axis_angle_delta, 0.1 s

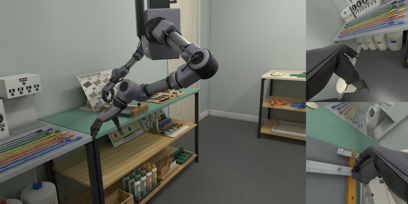R 317 -449 75, -1 0 -100, 86 51 -1, 18, tips 15 30 123, 22 62 124, 5 64 124, -12 41 57, -27 39 53. L 320 389 133, 0 0 -100, -100 0 0, 96, tips 15 12 123, 26 -105 124, 5 -106 125, -16 -106 122, -40 -102 103. Base. Camera 284 1428 541, -15 -95 -26, -98 17 -4

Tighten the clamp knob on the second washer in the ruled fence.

right position: 0.1 0.2 0.0; rotation: 0.01 -0.04 -1.00 12.0; gripper: 0.3; thumb: 0.2 1.0 -0.3; index: 0.0 -0.4 -0.1; middle: 0.0 -0.7 -0.2; ring: 0.0 0.1 -0.1; little: 0.0 0.0 -0.1
left position: 0.0 0.0 0.0
base: 0.0 0.0 0.0
